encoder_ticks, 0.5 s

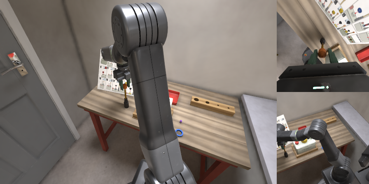R joints -49 36 77 0 67 -11, 451 355 176, 0 0 -100, 87 -50 0, 35. Torso joints 366. Base. Camera -92 35 676, 69 30 -66, 40 -92 0
1488,2453,2925,2049,2813,1922,35,366,0,0,2048

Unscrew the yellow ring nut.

1488,2447,2918,2049,2826,1923,43,366,0,0,2048
